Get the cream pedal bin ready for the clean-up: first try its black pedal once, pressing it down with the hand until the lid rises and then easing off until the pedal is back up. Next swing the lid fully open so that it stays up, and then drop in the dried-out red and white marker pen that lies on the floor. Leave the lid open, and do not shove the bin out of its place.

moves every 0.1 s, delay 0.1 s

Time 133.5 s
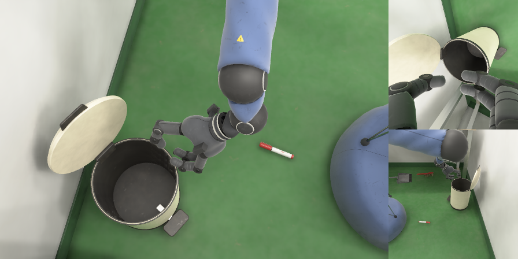C573 R493728308434575490569554451030t500473659i515525660m485526660e539607419

R537539507493515497500e499526489
R537539507493514496500e502527490
R537539508493514496500e503527492
R536537509493514496500
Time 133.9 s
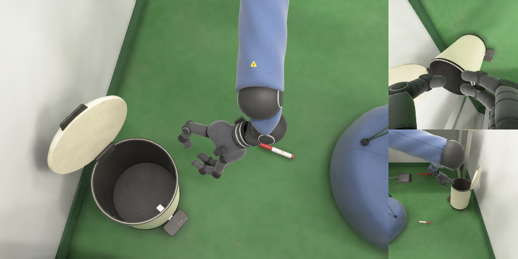C573 R508746312437578496558543431030t500473659i515526660m485526660e539618414

R537537510493515495500
R537538510493514495500
R537537510494514495500e507526495
R538537511494514495500
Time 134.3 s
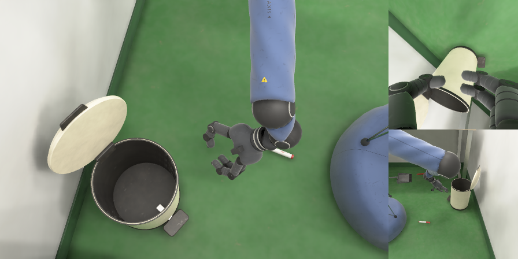C573 R524764317442582501544532416030t500473659i515526660m485526660e542630412

R537536510494513495500
R538536512493513495500
R538536512493514495500
R537535512493513494500e511519500
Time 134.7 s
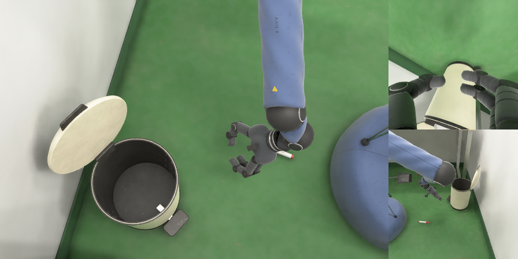C573 R540780322449586504527520406030t500473659i515526660m485526660e547642412

R538536512493513494500
R537535512493513495500
R538536513493513494500
R537536513493514494500e514519503
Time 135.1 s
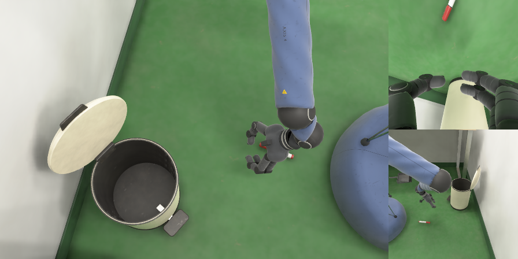C573 R557797327457590505508509401030t500473659i515526660m485526660e552651412

R538536513493514495500e513519501
R538536512493513495500e514519502
R537536512493513494500e516519503
R538537514493513494500e517519503
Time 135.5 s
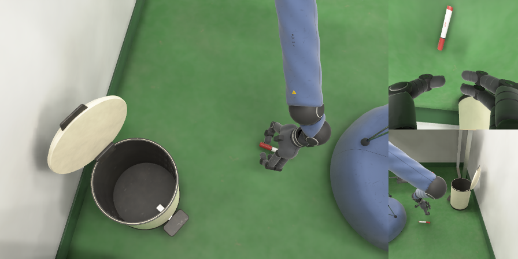C573 R573814333465594504488499401030t500473659i515526660m485526660e558660413

R537535513493512495500e517519503
R535533512493512495500e517518503
R528527510494511496500e515515502
R521520508496508497500
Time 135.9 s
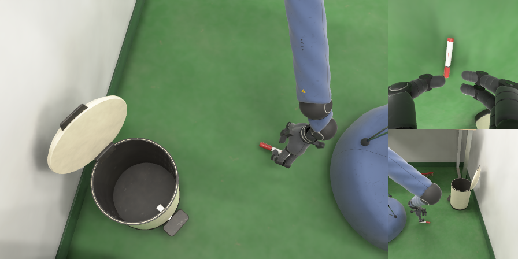C573 R589830338473596501468492406030t500473659i515526660m485526660e566668414

R513511504498504498500
R505503501499501499500
hold
R500499500
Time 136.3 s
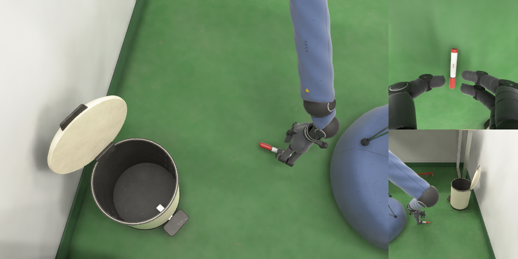C573 R593834340476597499463490408030t500473659i515526660m485526660e569672415

hold
R499502500
R496508500
R493516500
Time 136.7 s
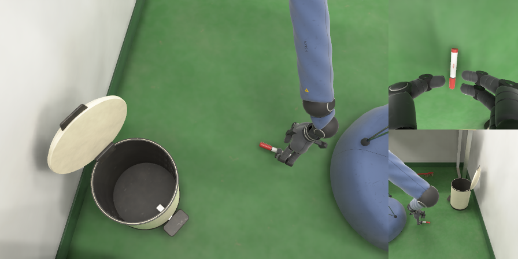C573 R593835340476597499463490408030t500473659i515526660m485526660e570672414

R490524500
R491524500e503512487
R496519500e502510488
R499514501
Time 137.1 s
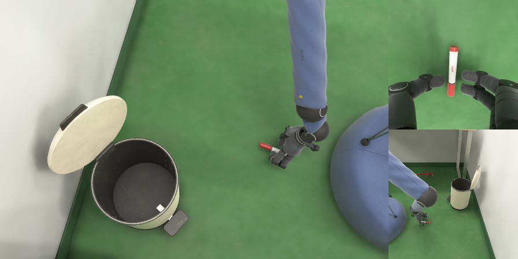C573 R589845339476597499463490408030t500473659i515526660m485526660e571676410

R500510500
R500506500
hold
hold
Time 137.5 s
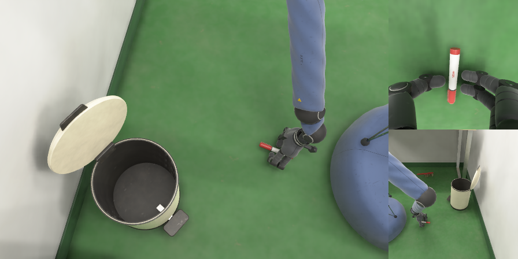C573 R589850340476597499463490408030t500473658i515526660m485526660e572679408

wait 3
R499499500
R499499501
R499499501
hold
hold
Rt500506500i500495500m500495500
hold
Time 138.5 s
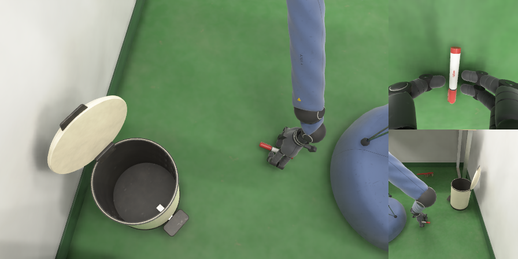C573 R589850340476597499463490408030t500473658i515526660m485526660e572679408

Rm500495500
Rt500503500i500495500m500495500
Ri500495500m500495500
Rt500502500m500495500
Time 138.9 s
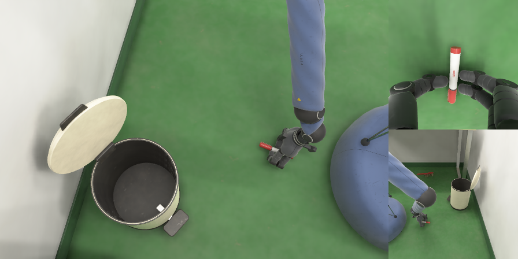C573 R589850340476597499463490408019t500479658i515521660m485521660e572679408

Rt500503500i500495500m500495500
Rt500504500i500495500m500495500
Rt500499500i500495500m500495500
Rt500500499i500499499m500499499
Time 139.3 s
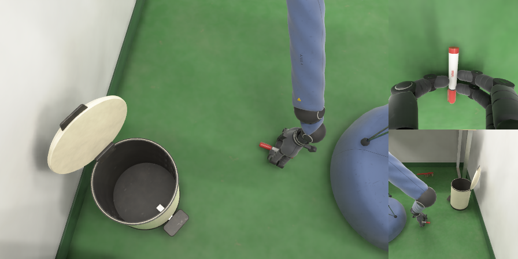C573 R589849340476597499463490408012t500481659i515516660m485515660e572679408

Rt500503497i500498498m500498498
Rt500507497i500497498m500497498
Rt500506497m500497498
Rt500506498i500496499m500495498
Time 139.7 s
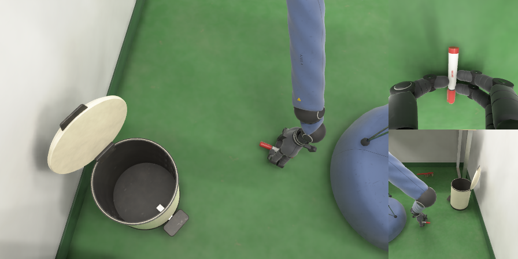C573 R589850340476597499463490408011t500481658i515515659m485514660e572679408

Ri500495498
hold
hold
R500495500
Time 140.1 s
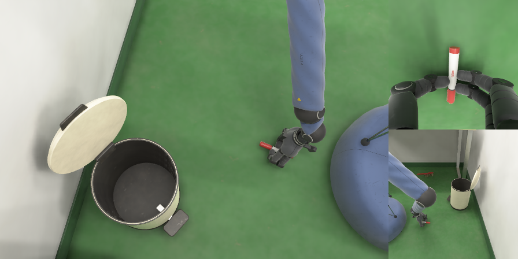C573 R589850340476597499463490408011t500481658i515515660m485514660e572679408

R500490500
R500486499
R499482499
R495472499e491484510
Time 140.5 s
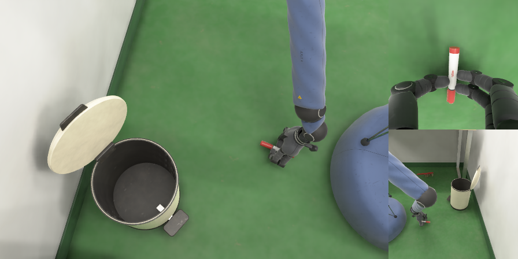C573 R589845340476597499463490408011t500481658i515515660m485514660e572677410

R490463497500500501500e487478513
R480458492e486475514
R471457490500500502500e487475513
R467457488500501502500e487475511
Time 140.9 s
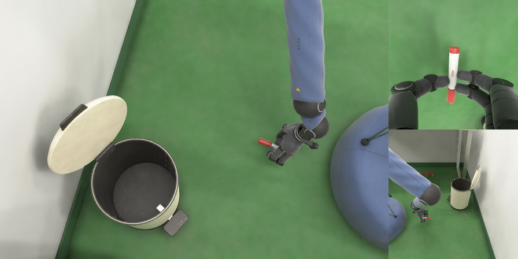C573 R582830338475597499463489408011t500481658i515515660m485514660e567669415

R466457488500501502500e488476510
R465458488e488477509
R465458488500500502500e489478507
R465457487500501502500e489479506
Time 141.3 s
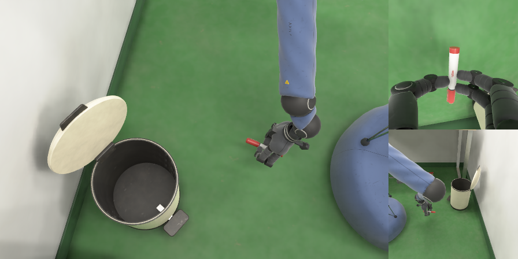C573 R567811332472596498463487408011t500481658i515515660m485514660e561658420

R466458488500501502500e490480505
R466458488500501502500e490481503
R465458488500501502500e490481502
R466458488500500502500e490481500
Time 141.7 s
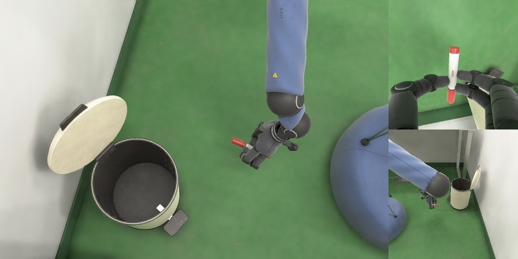C573 R553793327469595498462486409011t500482658i515515660m485514660e557648423

R466458488501500502500
R466457487501501502500
R466458488500501502500
R466459488500501502500
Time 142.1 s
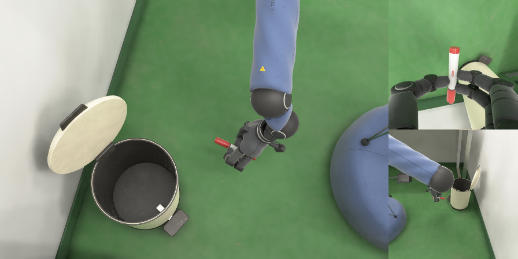C573 R538775322466594498462484409011t500482658i515515660m485514660e553640423

R465459487500501503500e489484494
R464462487e488485492
R461463486501500502500e488486491
R458467485501501502500e488489489
